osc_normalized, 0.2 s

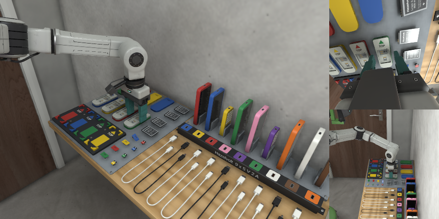R 813 121 32, 0 0 -100, 0 -100 0, 55. Base. Camera 364 -412 544, 61 54 -58, 67 -74 2

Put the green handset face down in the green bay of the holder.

[0.001, 0.002, -0.047, 0.000, 0.000, 0.000, -0.17, 0.000, 0.000, 0.000]
